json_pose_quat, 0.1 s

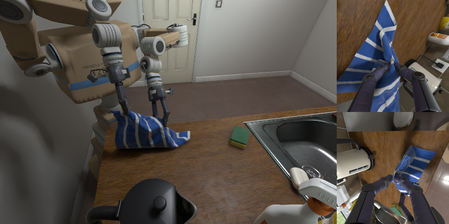R 452 -153 197, 43 -16 -89, -72 53 -44, 0, tips 0 -7 147, 0 7 148. L 511 -41 101, 59 -32 -74, 79 6 61, 0, tips 0 8 147, 0 -8 148. Camera 850 -376 540, -53 57 -63, 73 69 1
{"right": {"position": [0.452, -0.153, 0.197], "rotation": [0.156, -0.452, 0.861, -0.174], "gripper": 0.000, "thumb": [0.000, -0.007, 0.147], "index": [0.000, 0.007, 0.148]}, "left": {"position": [0.511, -0.041, 0.101], "rotation": [0.343, 0.677, 0.641, 0.112], "gripper": 0.000, "thumb": [0.000, 0.008, 0.147], "index": [0.000, -0.008, 0.148]}}

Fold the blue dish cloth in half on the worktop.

{"right": {"rotation": [0.155, -0.452, 0.861, -0.174], "thumb": [0.000, 0.009, 0.140], "index": [0.000, -0.015, 0.137]}, "left": {"position": [0.512, -0.019, 0.110], "rotation": [0.329, 0.721, 0.599, 0.113], "thumb": [0.000, -0.021, 0.129], "index": [0.000, 0.033, 0.119]}}
